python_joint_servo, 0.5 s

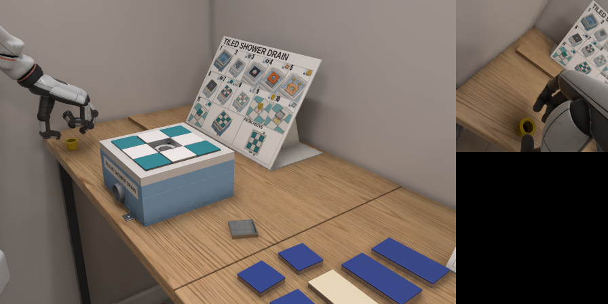R joints -1 19 109 -62 48 80, 655 -92 37, 1 1 -100, 55 -83 0, 30, tips 23 31 157, 23 102 158, 9 62 105, -14 57 94, -31 55 85. Torso joints 458. Base. Camera -471 -483 492, 91 -4 -41, -3 -100 1
arm.servo_j([-0.012, 0.333, 1.900, -1.085, 0.834, 1.403])
arm.gripper.move(0.030)
arm.move_thumb(0.023, 0.031, 0.157)
arm.move_index(0.023, 0.102, 0.158)
arm.move_middle(0.009, 0.062, 0.105)
arm.move_ring(-0.014, 0.057, 0.094)
arm.move_little(-0.031, 0.055, 0.085)
torso.move(0.458)
base.move(0.000, 0.000, 0.000)

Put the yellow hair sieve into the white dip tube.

arm.servo_j([-0.012, 0.358, 1.914, -1.116, 0.802, 1.464])
arm.gripper.move(0.028)
arm.move_thumb(0.024, 0.034, 0.156)
arm.move_index(0.024, 0.099, 0.157)
arm.move_little(-0.030, 0.056, 0.084)
